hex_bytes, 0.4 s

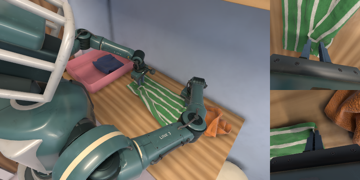R 333 695 541, 8 99 12, 72 3 -70, 3. L 49 641 681, 11 99 12, -66 16 -74, 23. Base. Camera 1475, 1 72 69, 100 -2 0

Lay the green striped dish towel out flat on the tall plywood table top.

800800800800800800FFF79790A7CEA917B6778C9D800800800
